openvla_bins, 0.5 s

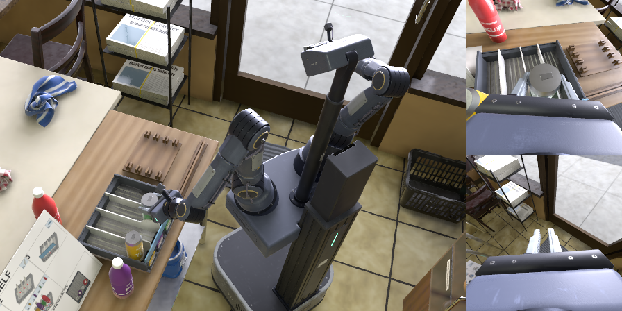R 307 -435 2027, -40 -25 88, 90 -30 33, 16. L -279 157 1662, -69 -4 73, 59 -61 52, 58. Base. Camera 2383, 8 -61 -79

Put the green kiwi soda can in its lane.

128 128 128 128 128 128 38 128 130 130 128 127 129 173 128 128 128
